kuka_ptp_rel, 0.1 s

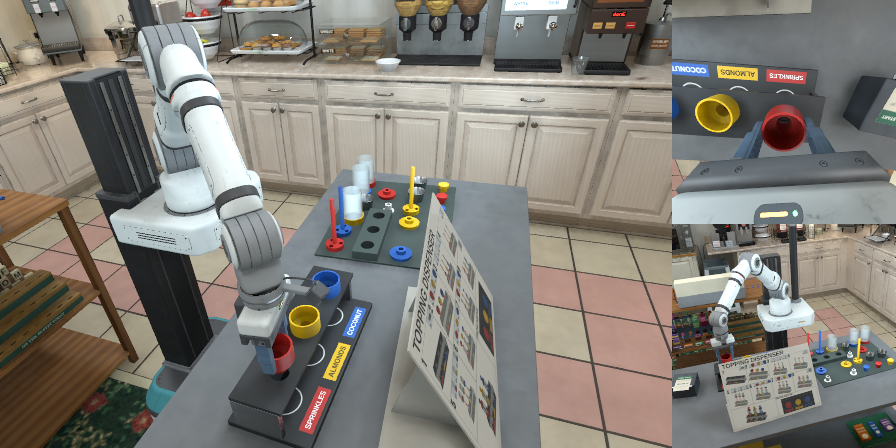R joints 43 44 83 1 54 -51, 520 -419 148, 0 1 -100, 14 -99 -1, 56. Torso joints 546. Base. Camera 799 -819 690, -31 78 -54, 94 33 -6

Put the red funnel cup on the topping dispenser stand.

PTP_REL {A1 0.00, A2 0.46, A3 0.17, A4 0.01, A5 -0.64, A6 -0.01}
GRIP(51.5)
